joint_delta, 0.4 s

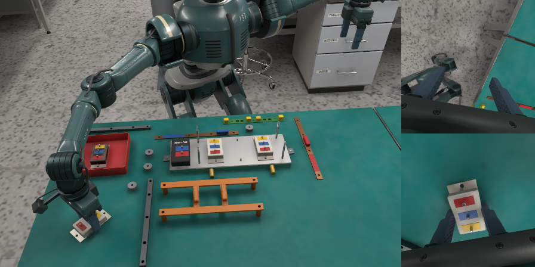R joints 89 62 -86 35 -92 91 43, 473 -646 19, 1 0 -100, -94 -35 -1, 46. L joints 131 71 -100 109 114 -111 110, 362 339 207, 0 -3 -100, 92 -38 1, 80. Torso joints 244. Base. Camera 1084 -616 780, -66 34 -67, 49 87 -4

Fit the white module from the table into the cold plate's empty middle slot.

R570501501521469566512490 L500501500500500500500500 B500500500
